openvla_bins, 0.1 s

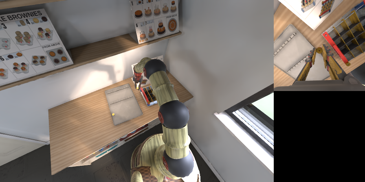R 9 -40 1130, -1 57 82, 96 23 -15, 23. Base. Camera 1865, 0 -56 -83

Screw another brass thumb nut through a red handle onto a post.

139 124 138 128 125 122 29 128 128 128
